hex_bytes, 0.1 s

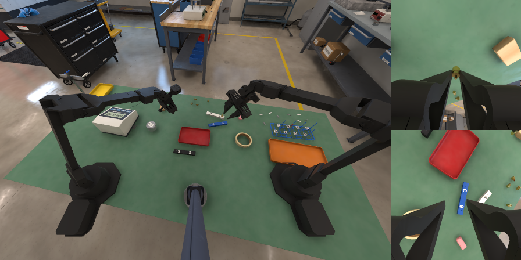R 165 505 448, -34 94 7, -43 -22 88, 33. L -142 592 568, 22 92 33, -67 -11 74, 11. Head 0 55. Camera 1508, 0 82 57, 100 0 0

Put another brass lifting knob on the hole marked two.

8A884D80E83C8ED6E17F579C7B37607947B6A42E97800800
